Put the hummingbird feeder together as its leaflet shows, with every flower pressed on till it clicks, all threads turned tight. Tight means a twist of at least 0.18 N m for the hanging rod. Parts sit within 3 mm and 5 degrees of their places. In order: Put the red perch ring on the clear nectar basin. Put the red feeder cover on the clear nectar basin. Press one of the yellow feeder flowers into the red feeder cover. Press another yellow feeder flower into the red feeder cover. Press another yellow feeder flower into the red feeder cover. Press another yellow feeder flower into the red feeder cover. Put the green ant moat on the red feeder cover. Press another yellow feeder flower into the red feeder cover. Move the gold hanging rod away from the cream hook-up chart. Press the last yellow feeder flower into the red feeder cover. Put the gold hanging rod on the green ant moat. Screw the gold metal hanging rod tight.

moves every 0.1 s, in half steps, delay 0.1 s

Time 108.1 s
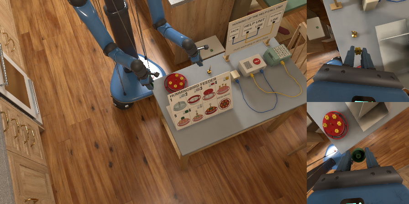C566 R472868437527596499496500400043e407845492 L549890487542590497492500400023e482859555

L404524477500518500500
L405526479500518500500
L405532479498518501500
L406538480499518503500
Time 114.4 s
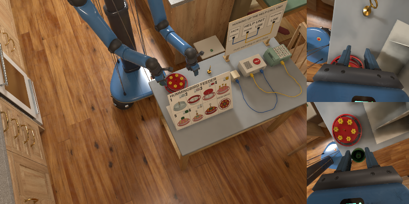C566 R495886455526596506520500402042e415843498 L547908482515599501555493417042e491855545

R565550555500480500500 L551528503497468509500
R560546548500482500500 L552530505495466511500
R552540544501484497500 L552530505495466511500
R541532535501488497500 L552530505497468509500
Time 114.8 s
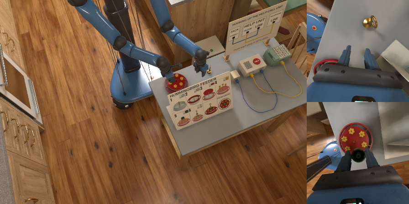C566 R508897466525596510534501406042e423839500 L559915483506600501575496434042e500851540

R533524526500490500500 L549528505497468509500
R520516518500492500500 L538522503497474507500
R511508509 L526514502498484504500
R506502505 L511506502498492501500
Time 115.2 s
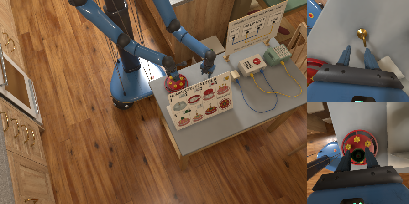C566 R513901471525596511539501408042e428836501 L568921483500600500587500450042e509846536

hold
hold
L500498500
hold
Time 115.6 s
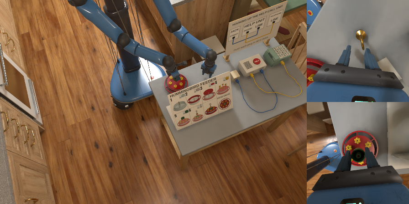C566 R513901471525596511539500408042e428836501 L568920483500600500587500451042e509846536

R500504500
R502506499
R502508499
R500510500
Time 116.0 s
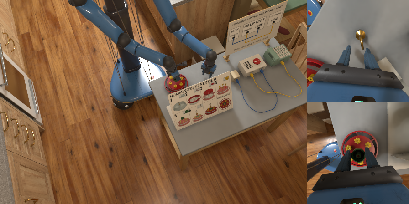C566 R514902471525596511539501408042e429835500 L568921483500600500587500451042e509846536

R498512501
R500510500
R500506500
hold
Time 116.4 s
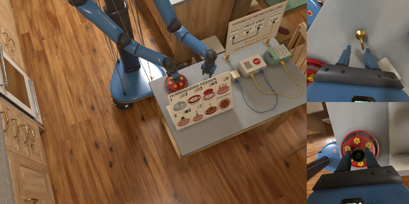C566 R514904471525596511539501408042e429835500 L568921483500600500587500451042e509846536

hold
hold
R500510500 L502502506
R500522500 L507506514
R500526500 L513512522500498500500
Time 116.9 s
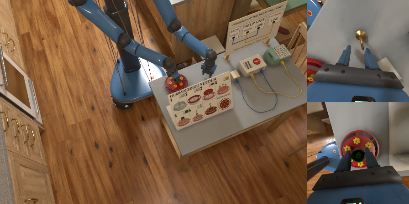C566 R514907471525596511539501408042e430834500 L569921485500600500587500451042e510846537

R500524500 L515514526
R500516500 L515514529
R500510500 L515514529
L510510522
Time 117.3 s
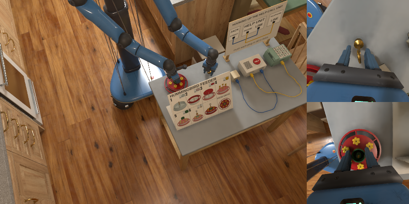C566 R514911470525596511539501408042e431833499 L572924490500600500587500451042e511847539

L507506517
L504504509
hold
hold
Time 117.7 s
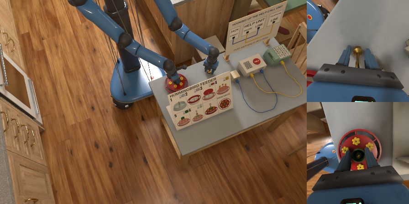C566 R514911470525596511539500408042e431833499 L573926493500600500587500451042e511847540

R498500501500500500510 L500500500500500500460
R498500501500500500508 L500498500500500500460
L500498500500500500460
hold
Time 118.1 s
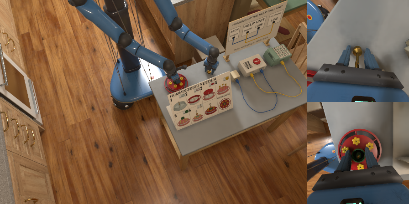C566 R514911471525596511539500408049e431833499 L573925493500600500587500451042e511847540

hold
hold
hold
hold
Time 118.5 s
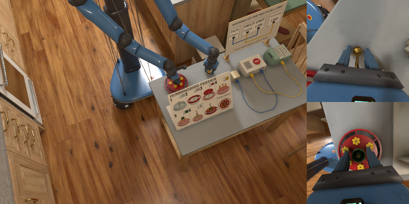C566 R514911471525596511539501408050e431833499 L573926493500600500587500451038e511847540

L498500501500500500462
hold
hold
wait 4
R500488500 L497488499
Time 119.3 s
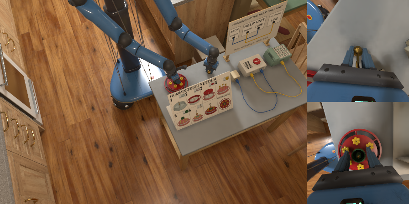C566 R514911471525596511539501408050e431833499 L573925493500600500587500451027e511847540

R495476496500502500540 L493476497501496502500
R475472486499512496540 L479468490500486500500
R454474476500522493540 L460464484500478500500
R437484469500528493540 L446470479500472500500
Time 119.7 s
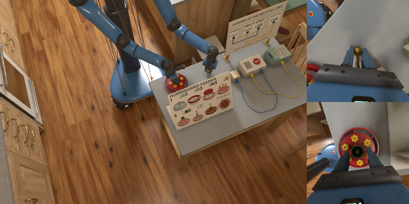C566 R509906468528595509531499405067e422840501 L568920491500600500592500460027e507849541

R429492464500532493527 L442478477500468500500
R428498463500534490500 L442482477500466500500
R432500462500534490500 L442482477500466500500
R430500463502534492500 L442484477498466501500
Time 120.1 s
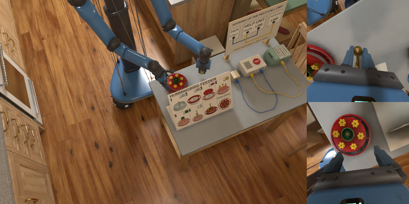C566 R493905459536593500506498400094e406850505 L555915486501600500599499485027e499853543

R429498461499534491500 L442484477498466501500
R429498461499534491500 L442482477501466502500
R429498461499534491500 L442482477500466500500
R430498463500534493500 L442482477500466500500
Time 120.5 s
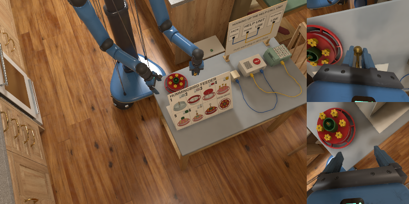C566 R477904451542590490479498402094e394856510 L543911481501600500599499511027e493854544

R436498467500532493500 L441482478500466500500
R450500474500522493500 L442482477500466500500
R469500483499514496500 L444484478498468501500
R487500492 L444484478499468503500
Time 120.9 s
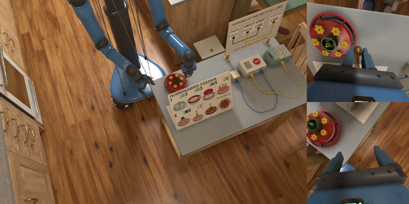C566 R466904444544588482461500408094e387858514 L528907475501600500592499540027e488855544

R497500499 L445484477501468502500
L452484480500470500500
L460486484500476500500
L472492491500484500500
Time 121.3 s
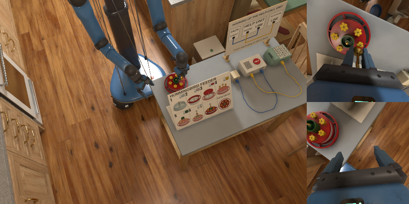C566 R466904444543588482461500408094e387858514 L518904471501600500582499558027e485856543

L484494494498488501500
L493496497498476501500
L499498498500458500500
L500500500500434500500
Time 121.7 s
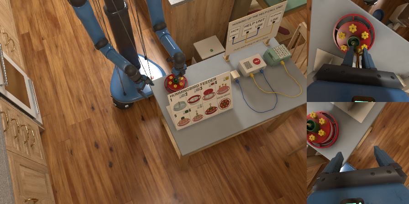C566 R466904445543588482461500408094e387858514 L516904470501600500569500572027e485856543

L500500500500416500500
L500498500500410500500
L500498500500410500500
L500498500500426500500
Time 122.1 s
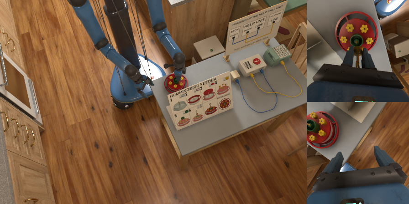C566 R466904444543588482461500408094e387858514 L516904470500600500509500600027e485856543

L500498500500448500500
L500498500499472498500
hold
L498500501500500500500
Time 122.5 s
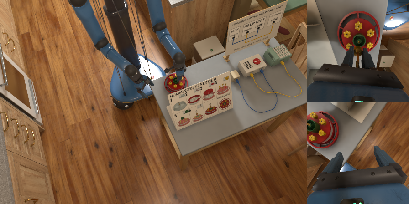C566 R466904445543588482461500408094e387858514 L516904470501600500485500599027e484856543

hold
hold
L492500498
L482500498
L477500499
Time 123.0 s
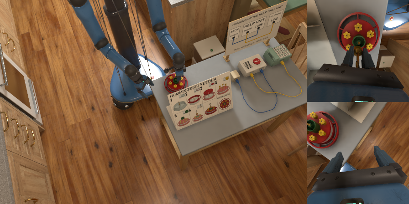C566 R466904444543588482461500408094e387858514 L514904470501600500485500599027e484856543

L477502499
L486504500
L496506501
L500510500
